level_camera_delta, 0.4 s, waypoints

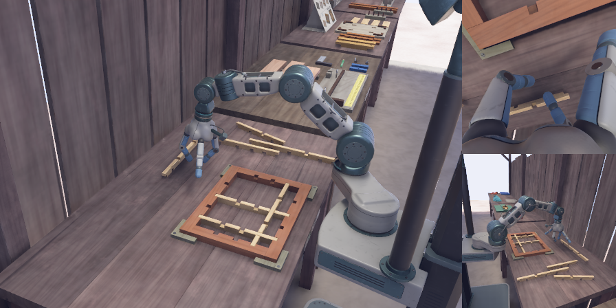R -85 801 1344, -12 99 3, -99 -11 -9, 31, tips 0 -25 157, 124 0 138, 0 25 157, -124 0 138. Base. Camera 876, 2 50 86, 100 -4 0

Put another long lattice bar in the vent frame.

R441517621496549508501t500500500i499500501m500501500r500500500 B500500500
